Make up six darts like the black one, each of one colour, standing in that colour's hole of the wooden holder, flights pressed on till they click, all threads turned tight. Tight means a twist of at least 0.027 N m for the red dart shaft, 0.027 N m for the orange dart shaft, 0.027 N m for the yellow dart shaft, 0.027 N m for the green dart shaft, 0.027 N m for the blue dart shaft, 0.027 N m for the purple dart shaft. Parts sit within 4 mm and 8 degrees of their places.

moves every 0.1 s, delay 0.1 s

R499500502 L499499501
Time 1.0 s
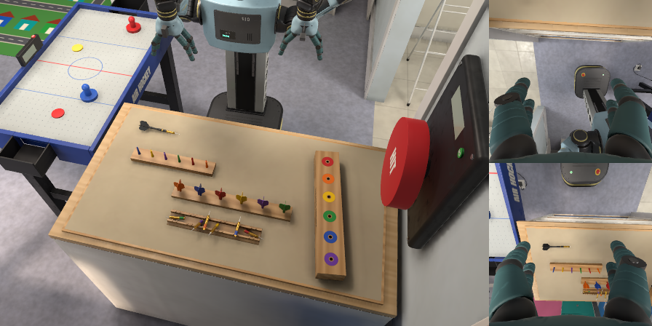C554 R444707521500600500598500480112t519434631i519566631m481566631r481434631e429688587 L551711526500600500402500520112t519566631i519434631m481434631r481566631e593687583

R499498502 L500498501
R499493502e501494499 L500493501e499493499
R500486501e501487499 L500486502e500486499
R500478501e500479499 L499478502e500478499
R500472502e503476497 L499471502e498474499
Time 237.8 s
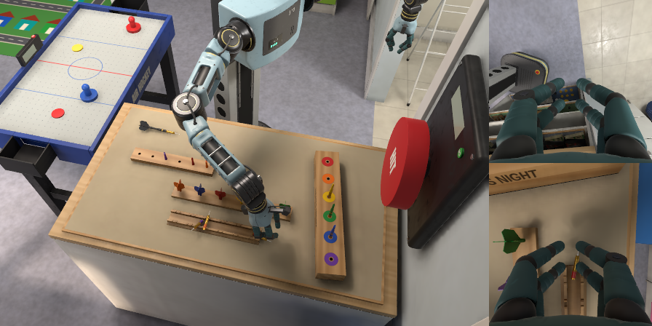C554 R521765387532594492475500403015t519484631i519515631m481516631r481484631e461709455 L657751582498600498591501458016t519516631i519484631m481484631r481516631e619699649

R498499495
R497499493500498499500
R497499493499498499500
R497499496499499499500
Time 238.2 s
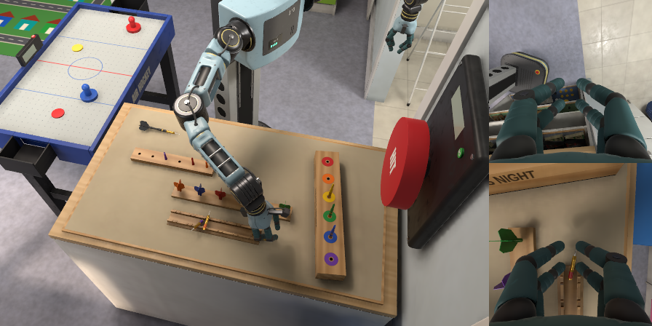C554 R521765385533594492477500403015t519484631i519515631m481516631r481484631e463710455 L657751582498600498591501459016t519516631i519484631m481484631r481516631e619699649

hold
hold
hold
R500504500
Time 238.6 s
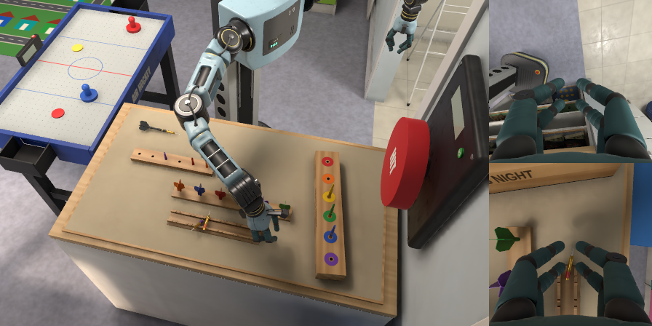C554 R520765384534594492477500403015t519484631i519515631m481516631r481484631e463710455 L657751582498600498591501458016t519516631i519484631m481484631r481516631e619699649

R500509499
R500516498
R501520498500500499500
R501519499
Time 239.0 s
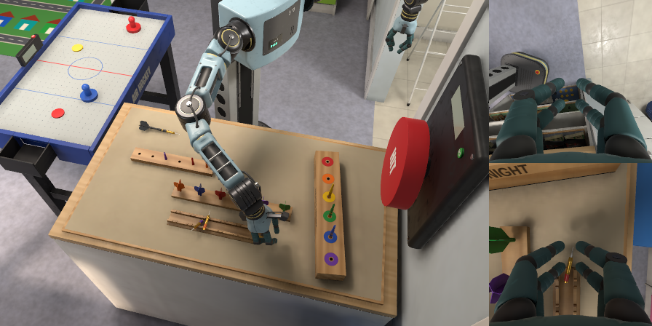C554 R520769383534594492477500403015t519484631i519515631m481516631r481484631e464711454 L657751582498600498591501459016t519516631i519484631m481484631r481516631e619699649

R500514500
R500508501
hold
hold
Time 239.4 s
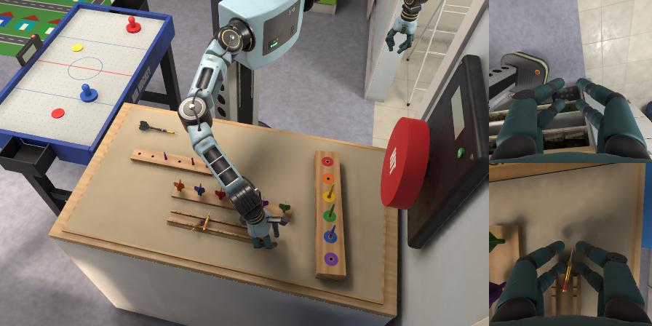C554 R521773383534594492477500403015t519484631i519515631m481516631r481484631e465713454 L657751582498600498591501458016t519516631i519484631m481484631r481516631e619699649

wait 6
R499500502
R500500503
hold
hold
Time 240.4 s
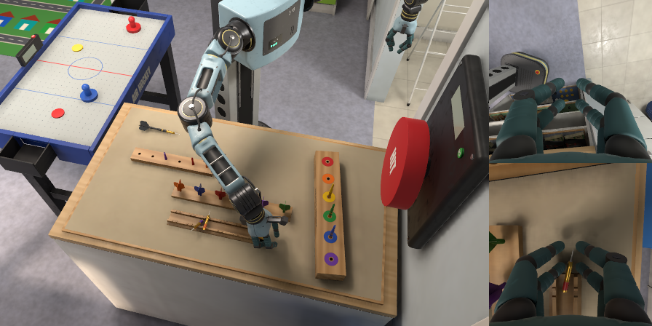C554 R521774383534594492477500403015t519484631i519515631m481516631r481484631e465713455 L657751582498600498591501458016t519516631i519484631m481484631r481516631e619699649

hold
Rt500506500i500495500m500495500r500505500
hold
Rt500506500m500495500r500505500
Rt500506500i500495500m500495500r500505500
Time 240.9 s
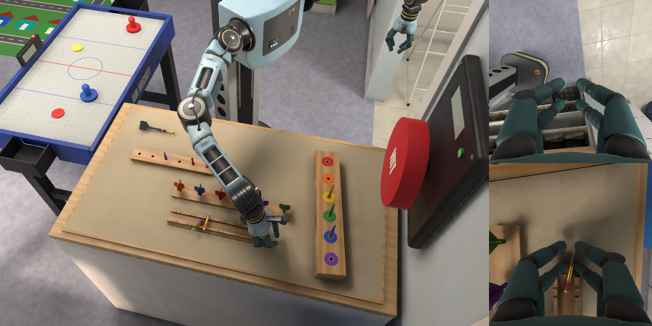C554 R521774384534594492477500403008t519488632i519512631m481513631r481487631e465713455 L657751582498600498591501459016t519516631i519484631m481484631r481516631e619699649

Rt500506500i500495500m500495500r500506500
Rm500500499r500501499
Rt500502499m500498499r500503499
Rt500505497i500494497m500491496r500509496
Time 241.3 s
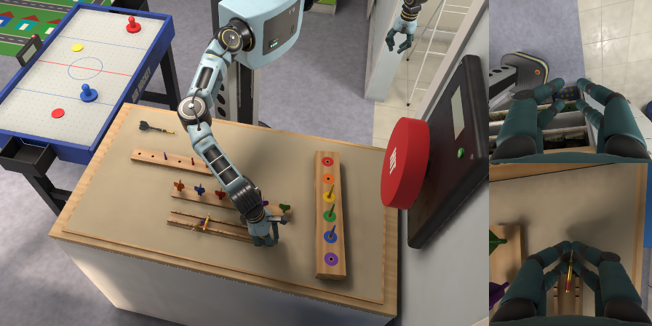C554 R521773384534594492477500403000t519494632i519508631m481511632r481488632e465713455 L657751582498600498591501458016t519516631i519484631m481484631r481516631e619699649

Ri500493496r500510496
R499500500t500503499i500496498m500493498r500507498
Rt500503499m500494498r500507498
hold
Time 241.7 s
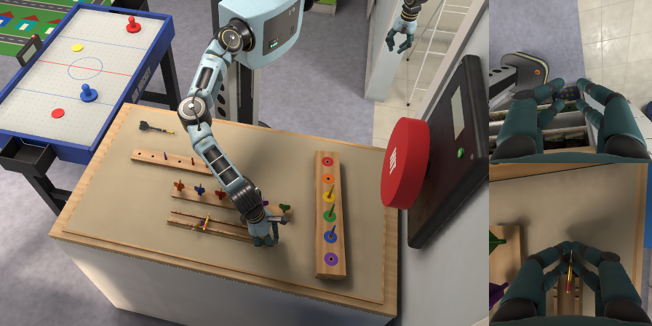C554 R521774384534594492477500403000t519495631i519508631m481510631r481489631e465713455 L657751582498600498591501458016t519516631i519484631m481484631r481516631e619699649

hold
R499497501r500507497
R499494501
R499490501
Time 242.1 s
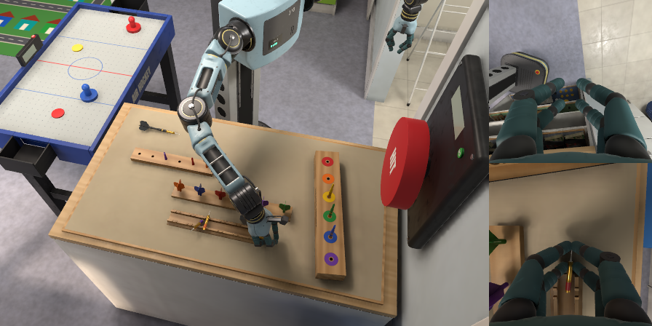C554 R521774384534594492477500403000t519495631i519508631m481510631r481489632e465713455 L657751582498600498591501459016t519516631i519484631m481484631r481516631e619699649

R500487501t500502498
R500487501t500502499
R500488501t500502499
Ri500497498
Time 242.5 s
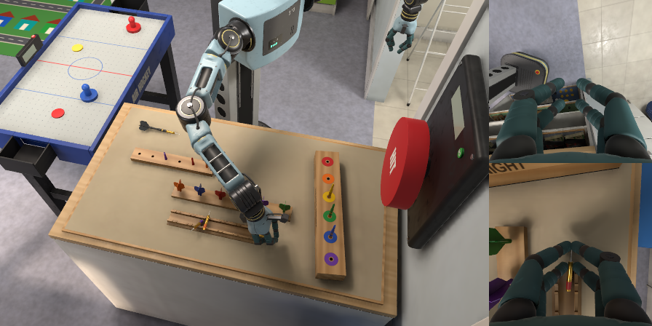C554 R521770384534594492477500403000t519495631i519508631m481510631r481489631e464712455 L657751582498600498591501458016t519516631i519484631m481484631r481516631e619699649

hold
hold
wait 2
R499492501
R499484501
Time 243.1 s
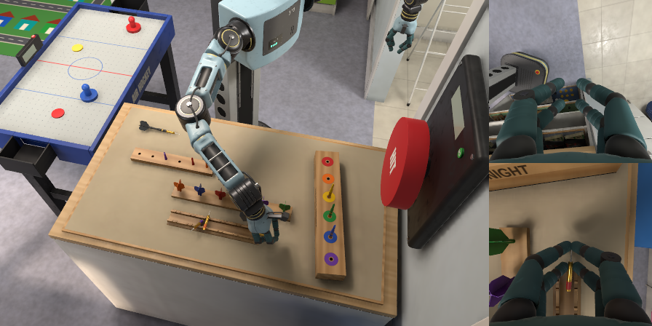C554 R521768384534594492477500403000t519495631i519508630m481510631r481489631e464711455 L657751582498600498591501458016t519516631i519484631m481484631r481516631e619699649

R499478500
R500478501
R500485501
hold
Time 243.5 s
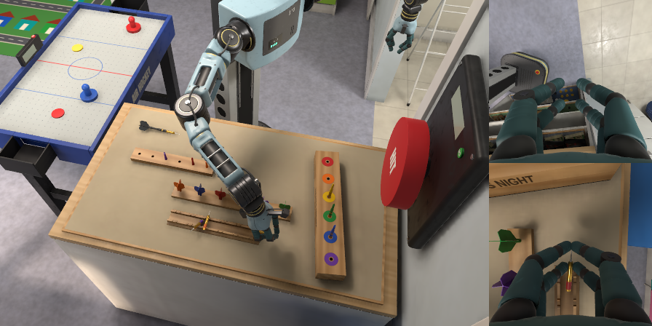C554 R521763384534594492477500403000t519495631i519508630m481510631r481489631e463709454 L657751582498600498591501458016t519516631i519484631m481484631r481516631e619699649

hold
hold
hold
B500500496
B499499488
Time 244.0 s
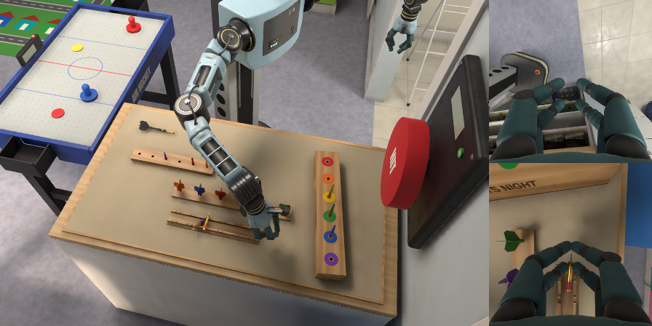C554 R521761383534594492477500403000t519495631i519508630m481510631r481489631e463709454 L657751582498600498591501458016t519516631i519484631m481484631r481516631e619699649

B498498479
B497497470
B496496462
B495495454
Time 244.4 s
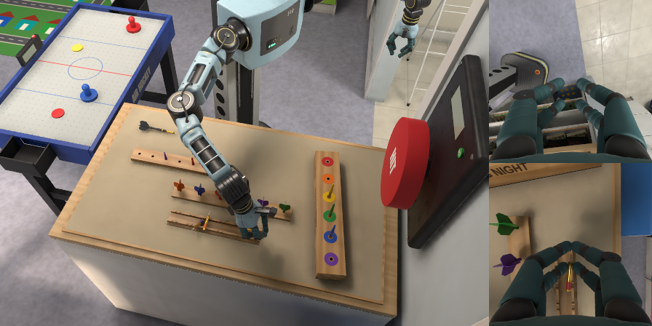C554 R509761383534594490472500404000t519495631i519508630m481510631r481489631e456709457 L657751574498600498589501454016t519516631i519484631m481484631r481516631e622699643

B494495447
B493495440
B493494434
B493493429
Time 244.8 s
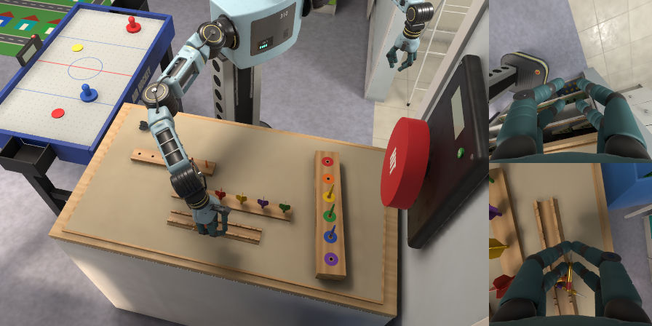C554 R477761387532594485457500410000t519495631i519508630m481510631r481489631e436709468 L652751553498600499580501441016t519516631i519484631m481484631r481516631e629699626

B492493424
B491493420
B491493418
B491492417
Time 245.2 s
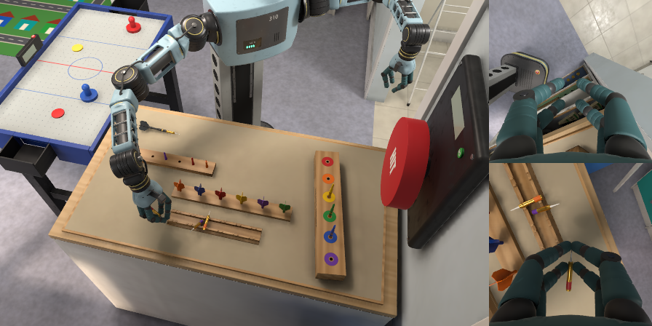C554 R433761400528594479439500421000t519495631i519508630m481510631r481489631e410709488 L640751523497600499565501424016t519516631i519484631m481484631r481516631e633699600

B491492416
B491492416
R500499501 B491493417
B491493419
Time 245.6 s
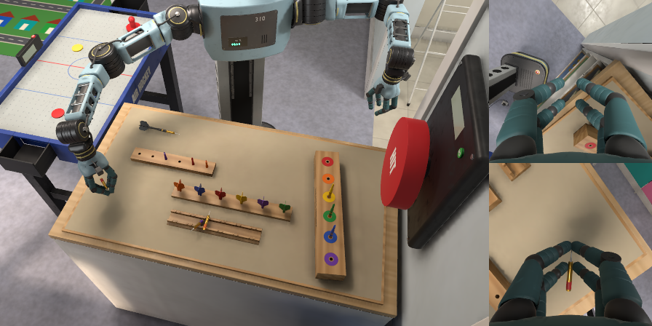C554 R382761430521594472419500441000t519495631i519508630m481510631r481489631e383709525 L615751491497600500542501409016t519516631i519484631m481484631r481516631e629699563

B492493422
B492493426
B492494431
B493494436
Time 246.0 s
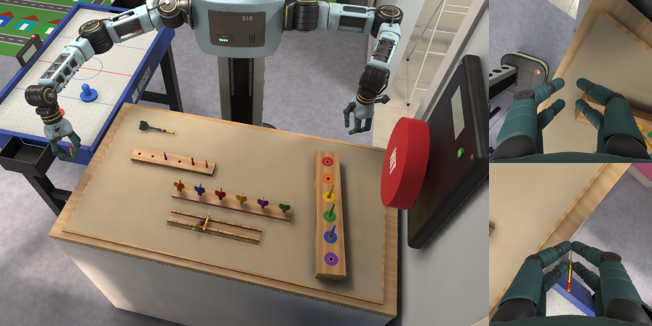C554 R352761459515594468409500458000t519495631i519508630m481510631r481489631e373709548 L593751473498600501523501403016t519516631i519484631m481484631r481516631e623699544

B494495443
B495495450
B496496457
B497497465
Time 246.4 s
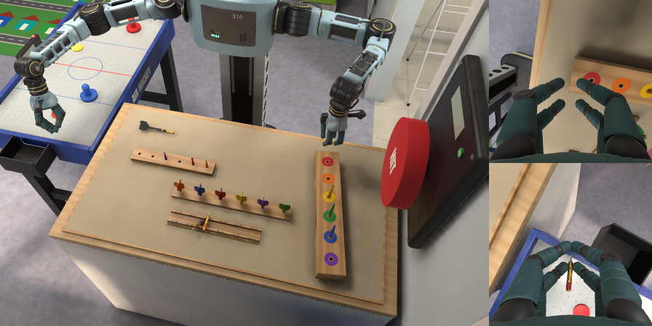C554 R331761489509594466403500475000t519495631i519508630m481510631r481489631e367709573 L571751461498600501506501400016t519516631i519484631m481484631r481516631e613699526

B497498474
B498498483
B499499491
hold
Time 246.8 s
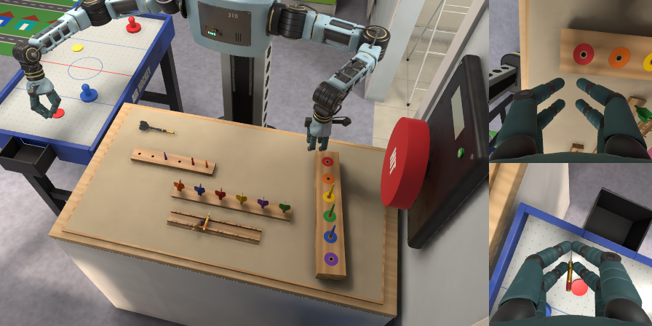C554 R324761505506594465401500483000t519495631i519508630m481510631r481489631e366709585 L560751457498600501498501400016t519516631i519484631m481484631r481516631e607699518

hold
hold
hold
hold
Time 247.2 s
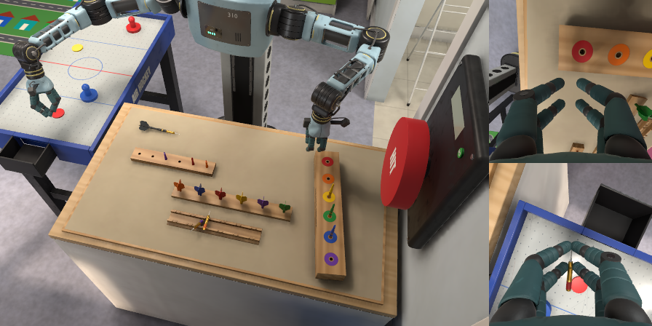C554 R323761505506594465401500483000t519495631i519508630m481510631r481489631e366709586 L559751457498600501497501400016t519516631i519484631m481484631r481516631e606699518

L490500501500498500500t500503500i500497500m500497500r500504500
Ri500496499 L478501500500496500500
L458503498500493500500t500503500
L442504497500491500500
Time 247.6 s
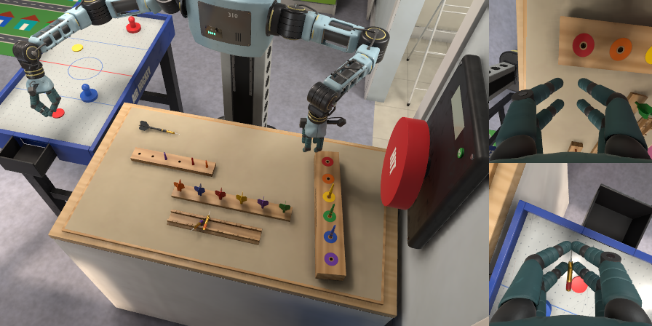C554 R323761506506594465401500483000t519495631i519508630m481510631r481489631e366709586 L553751457498600501501501400021t519519631i519481631m481481631r481519631e604697514

L428505496500488500500
L421506496500487500500e456479450
L418506497500486500500
L418506497500486500500
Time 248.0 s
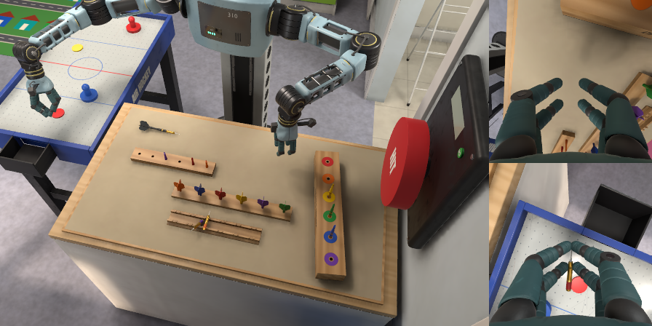C554 R323761505506594465401500483000t519495631i519508631m481510631r481489631e366709586 L531753455499600501513501401023t519519631i519481631m481481631r481520631e595692502

L418506497500486500500
L418506497500486501500e432492463
L418506496500486501500e428495469
L418506497500486501500e426499476
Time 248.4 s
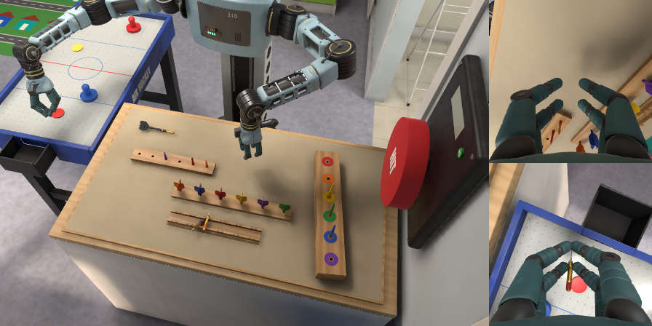C554 R323761506506594465401500483000t519495631i519508631m481510631r481489631e366709586 L503756454500600502530502404023t519519631i519481631m481481631r481520631e574688487

L418505496500486501500e423502483
L418506497499487501500
L421505496499487500500
L426505497499488500500
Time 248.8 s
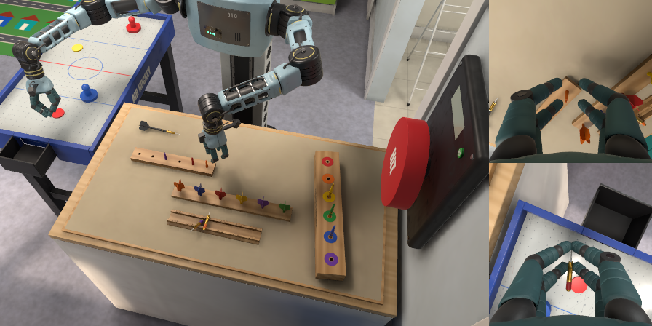C554 R323761506506594465401500483000t519495631i519508631m481510631r481489631e366709586 L475758453500600502544502410023t519519631i519481631m481481631r481520631e548687480

L441504498499490501500
L457503499499492501500
L477501500
L491500500
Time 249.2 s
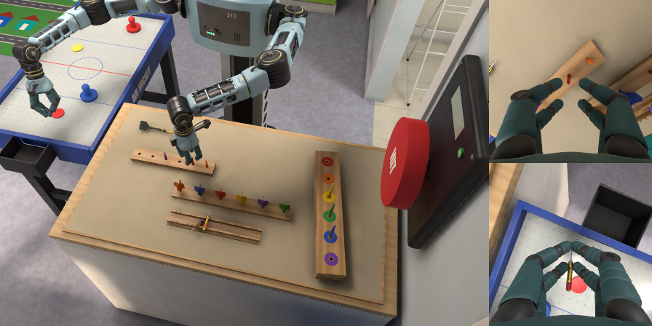C554 R323761506506594465401500483000t519495631i519508631m481510631r481489631e366709586 L455759452501600502554502416023t519519631i519481631m481481631r481520631e525692483

hold
hold
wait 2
Rt500502499i500497499
L503499500
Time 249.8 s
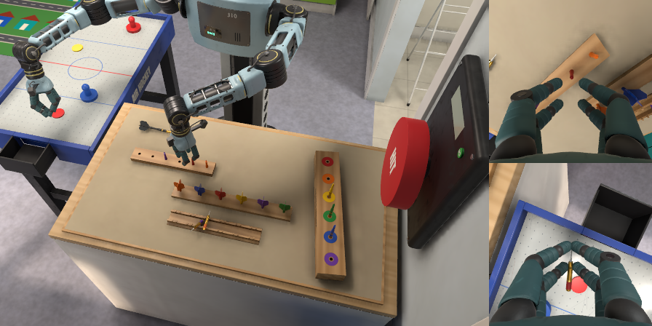C554 R323761506506594465401500483000t519495631i519508631m481510631r481489631e366709586 L453759452500600502555501417023t519519631i519481631m481481631r481520631e522693483

hold
L503499500
hold
hold
hold
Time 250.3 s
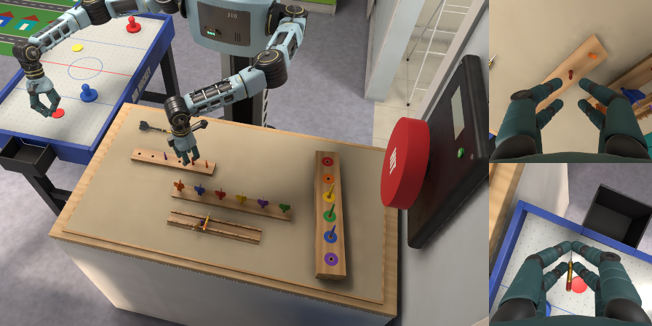C554 R323761506506594465401500483000t519495631i519508631m481510631r481489631e366709586 L454759452500600502555501417023t519519631i519481631m481481631r481520631e523693483

L501503501
L502508501499500500500
L502514501
L502518501e496506501
L501517501499500500500
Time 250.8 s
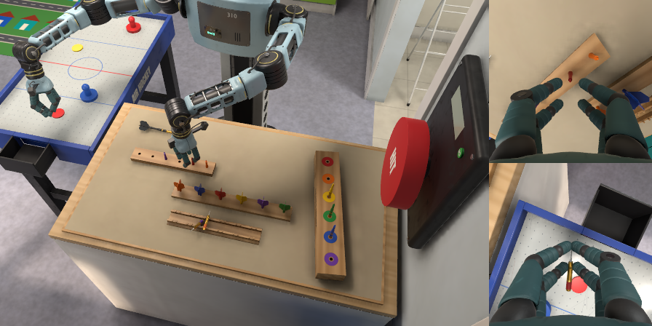C554 R323761506506594465401500483000t519495631i519508631m481510631r481489631e366709586 L454762452500600501555501417023t519519631i519481631m481481631r481520631e523694483

L501513501
hold
L502503501
hold
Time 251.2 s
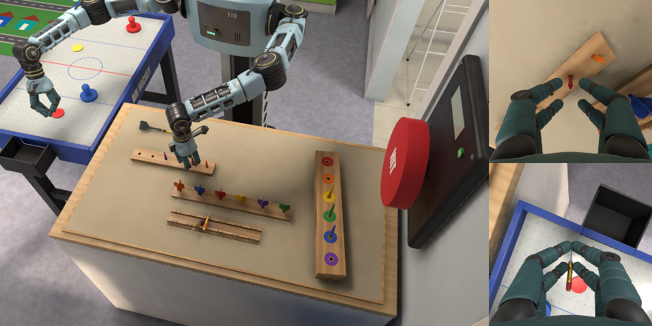C554 R323761506506594465401500483000t519495631i519508631m481510631r481489631e366709586 L454767452500600500555500417023t519519631i519481631m481481631r481520631e522695483

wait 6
Lt500495500i500505500m500504500r500495500
L500499501
Lt500495500i500505500r500495500
Lt500495500i500505500m500504500r500495500
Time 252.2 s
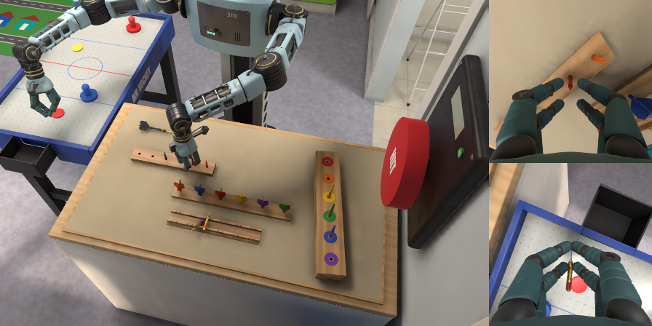C554 R323761506506594465401500483000t519495631i519508631m481510631r481489631e366709586 L454767452500600500555500417016t519516631i519484631m481483631r481517631e522695483

Lt500495500i500505500m500504500r500495500
Lt500495500i500505500m500504500r500495500
Lt500495500i500505500m500504500r500495500
Lt500495500i500505500m500504500r500495500
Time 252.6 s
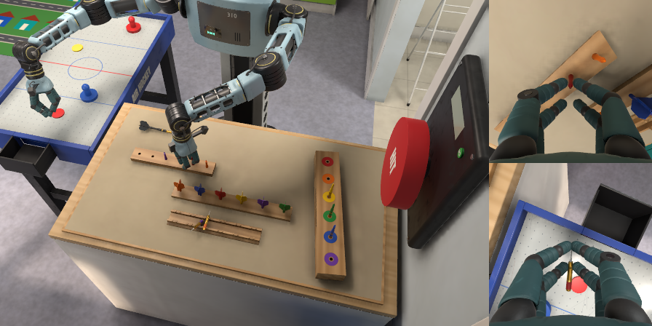C554 R323761506506594465401500483000t519495631i519508631m481510631r481489631e366709586 L453767452500600500555500417005t519510631i519489631m481487631r481511631e522696483

Lt500501500i500500499m500504501r500495500
Li500500499m500504500r500495500
Lt500501499m500505500
Lt500495498i500506498m500504498r500496498
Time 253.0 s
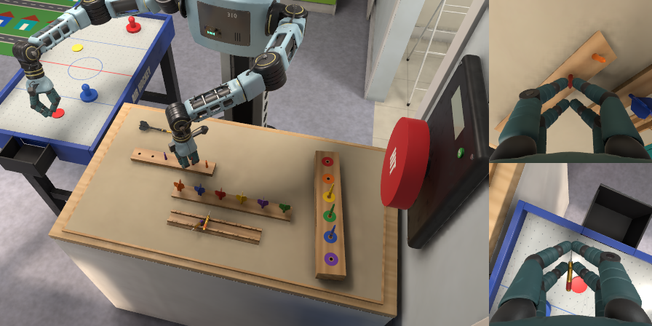C554 R323761506506594465401500483000t519495631i519508631m481510631r481489631e366709586 L453767452500600500555500417005t519510632i519489631m481491631r481506631e522695483

Lt500489496i500515494m500512494r500488493
Lt500485493i500522489m500519489r500480488
Lt500485493i500523488m500521488r500479487
Lr500480488
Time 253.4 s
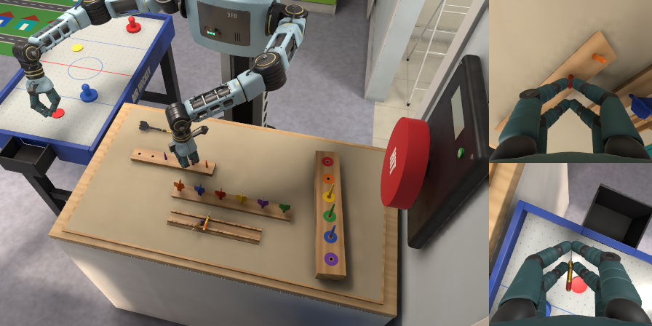C554 R323761506506594465401500483000t519495631i519508631m481510631r481489631e366709586 L453767452500600500555500417001t519508631i519491631m481493631r481504630e522696483

hold
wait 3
R510498500499503497500
R520497498499507494500
R537495497498514488500
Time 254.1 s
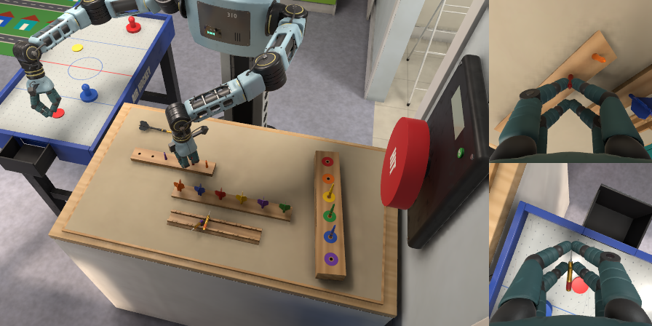C554 R324761505507593465401502485000t519495631i519508631m481510631r481489631e366709587 L453767452500600500555500417000t519507630i519491631m481494630r481504630e522696483

R551494495497519483500
R563493494497523479500
R570493493497525476500
R573494493498526474500
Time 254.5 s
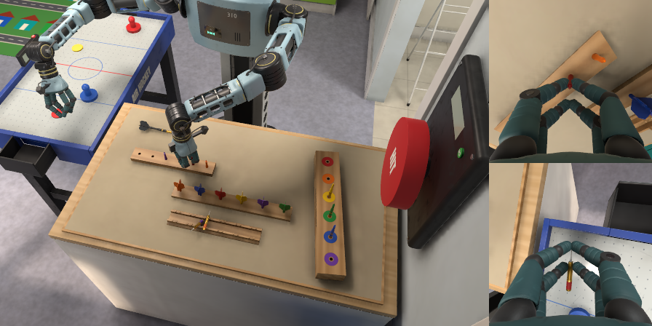C554 R344759503517589458403524511000t519495631i519508631m481510631r481489631e366706596 L453767452500600500555500417000t519507630i519491631m481494630r481504630e522696483

R574495494499526472500
R575495494501525471500
R575496495502524470500
R576496494503523470500
